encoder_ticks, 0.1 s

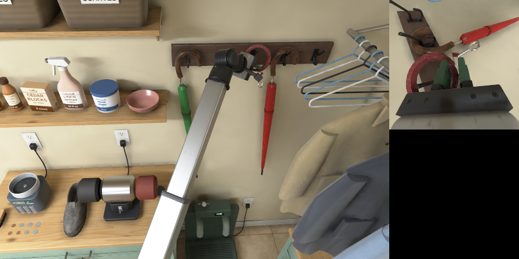R joints 27 125 397 393 149 73 109, 982 -643 723, 39 -76 -51, -39 36 -85, 19. Camera 31 -322 1303, 72 -6 -69, -6 -100 2
2359,3468,397,393,3740,2883,3293,19

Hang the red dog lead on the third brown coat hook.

2356,3457,395,391,3740,2846,3332,0
